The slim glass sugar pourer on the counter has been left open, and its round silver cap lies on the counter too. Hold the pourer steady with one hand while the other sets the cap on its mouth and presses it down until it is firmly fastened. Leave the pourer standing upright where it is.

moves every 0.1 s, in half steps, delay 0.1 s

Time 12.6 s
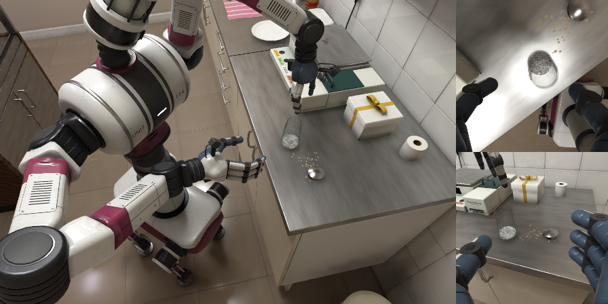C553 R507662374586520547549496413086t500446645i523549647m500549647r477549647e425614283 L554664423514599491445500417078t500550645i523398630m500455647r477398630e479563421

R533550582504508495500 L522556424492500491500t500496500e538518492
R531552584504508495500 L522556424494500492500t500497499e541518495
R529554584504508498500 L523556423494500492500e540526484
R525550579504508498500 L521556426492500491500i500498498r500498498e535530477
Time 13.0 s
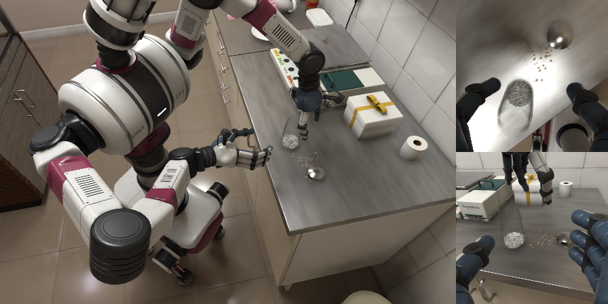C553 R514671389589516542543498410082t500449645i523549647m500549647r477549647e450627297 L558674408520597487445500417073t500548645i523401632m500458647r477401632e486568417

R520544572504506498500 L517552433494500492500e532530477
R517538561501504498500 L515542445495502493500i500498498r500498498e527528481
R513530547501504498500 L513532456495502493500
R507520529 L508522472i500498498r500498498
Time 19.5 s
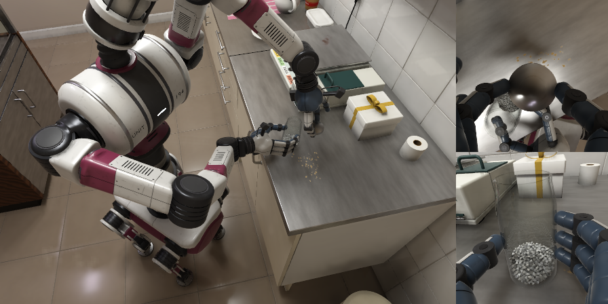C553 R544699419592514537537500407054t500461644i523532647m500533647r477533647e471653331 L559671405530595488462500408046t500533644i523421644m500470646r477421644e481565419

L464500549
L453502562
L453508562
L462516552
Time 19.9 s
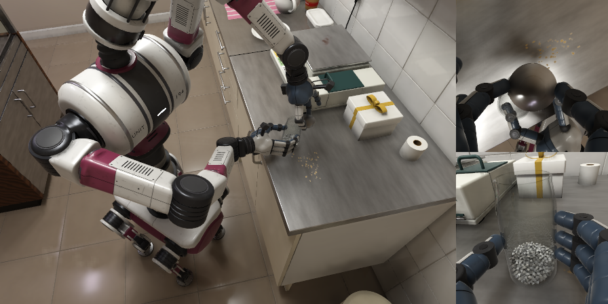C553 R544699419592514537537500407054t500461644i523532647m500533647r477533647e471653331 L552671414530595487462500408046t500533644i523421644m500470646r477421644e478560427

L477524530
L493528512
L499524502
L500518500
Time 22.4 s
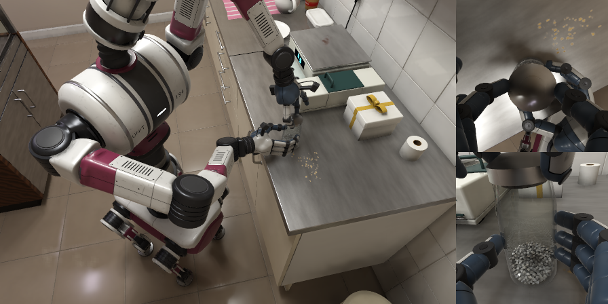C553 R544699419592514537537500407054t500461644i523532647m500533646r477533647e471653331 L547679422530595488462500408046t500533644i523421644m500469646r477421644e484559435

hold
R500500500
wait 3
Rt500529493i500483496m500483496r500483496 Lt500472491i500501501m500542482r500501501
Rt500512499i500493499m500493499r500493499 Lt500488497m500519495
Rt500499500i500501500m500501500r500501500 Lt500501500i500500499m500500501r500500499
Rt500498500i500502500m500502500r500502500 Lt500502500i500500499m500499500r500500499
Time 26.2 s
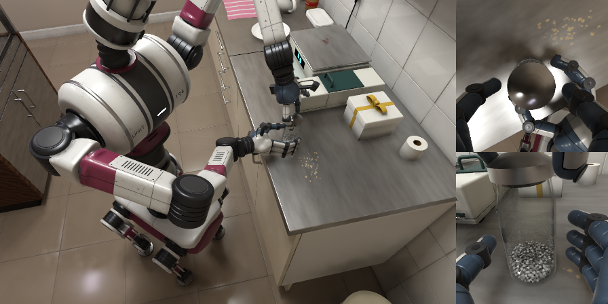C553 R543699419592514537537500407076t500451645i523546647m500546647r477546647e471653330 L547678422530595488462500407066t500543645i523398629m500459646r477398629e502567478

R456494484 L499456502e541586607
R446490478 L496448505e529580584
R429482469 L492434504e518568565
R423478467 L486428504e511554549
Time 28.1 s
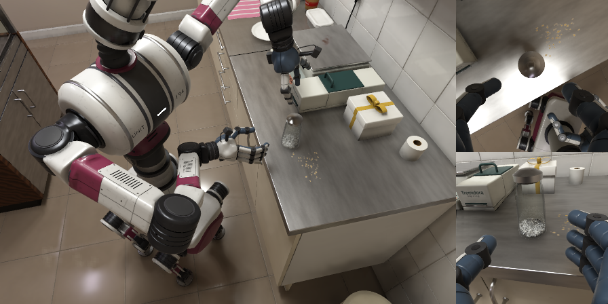C553 R515691408592514537537500407076t500451645i523546647m500546647r477546647e464647315 L543651424530595488462500408066t500543645i523398629m500459646r477398629e513594509

hold
hold
hold
hold
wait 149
done
